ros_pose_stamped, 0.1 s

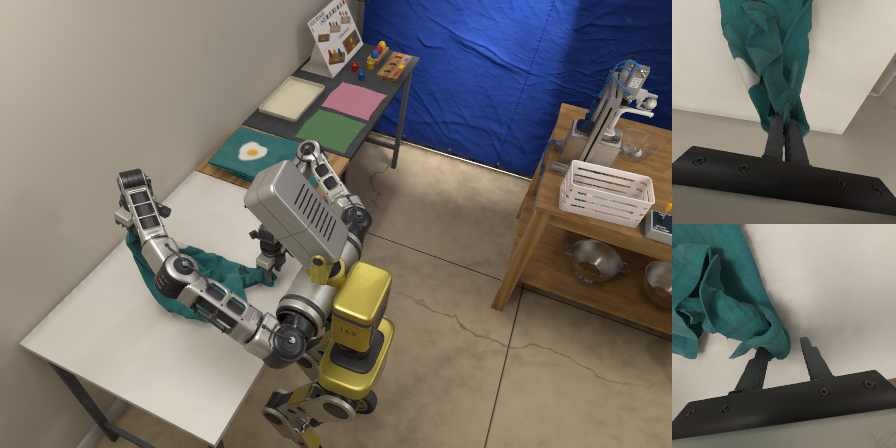R 293 -142 31, 0 0 -100, -9 -100 0, 45. L 589 75 317, 20 -1 -98, 7 100 0, 5. Base. Camera -274 738 1385, 25 -64 -73, -91 -41 4
right_pose: {position: {x: 0.2933, y: -0.1415, z: 0.0309}, orientation: {x: -0.999, y: 0.045, z: -0.001, w: 0.002}}
right_gripper: {position: 0.0455}
left_pose: {position: {x: 0.5887, y: 0.0749, z: 0.3171}, orientation: {x: 0.033, y: 0.994, z: -0.003, w: 0.102}}
left_gripper: {position: 0.0052}
base: {forward: 0.0000, left: 0.0000, turn_left: 0.000}

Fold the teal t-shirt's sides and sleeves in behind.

right_pose: {position: {x: 0.2938, y: -0.1428, z: 0.0369}, orientation: {x: -0.999, y: 0.054, z: -0.001, w: 0.001}}
right_gripper: {position: 0.0556}
left_pose: {position: {x: 0.5887, y: 0.0747, z: 0.3175}, orientation: {x: 0.033, y: 0.994, z: -0.003, w: 0.102}}
left_gripper: {position: 0.0059}
